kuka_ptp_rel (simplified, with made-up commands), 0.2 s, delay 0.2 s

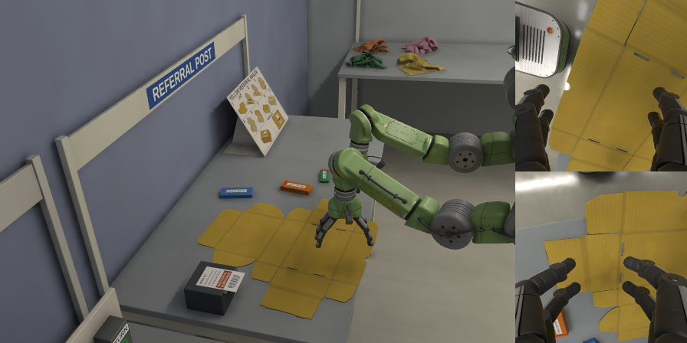R joints 1 -13 76 49 139 132 50, 538 -177 911, 12 12 -98, 13 98 14, 60, tips 18 -40 147, 18 37 147, -18 37 147, -18 -37 147. L joints -19 6 49 58 119 150 -27, 527 44 888, 0 0 -100, 96 26 0, 126, tips 18 74 147, 18 -74 147, -18 -74 147, -18 74 147. Torso joints 700. Base. Camera 394 1183 1763, 28 -83 -49, -96 -29 -6

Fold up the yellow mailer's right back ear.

R: PTP_REL {A1 -0.02, A2 -0.18, A3 0.13, A4 0.12, A5 -0.05, A6 0.06, A7 -0.02}
R: GRIP(50.6)
R: SET_thumb({thumb_x 0.0, thumb_y 1.8, thumb_z -0.4})
R: SET_index({index_x 0.0, index_y 0.2, index_z -0.2})
R: SET_middle({middle_x 0.0, middle_y 0.2, middle_z -0.2})
R: SET_ring({ring_x 0.0, ring_y -0.2, ring_z -0.2})
L: PTP_REL {A1 0.07, A2 4.71, A3 -7.48, A4 1.83, A5 2.12, A6 -2.81, A7 18.66}
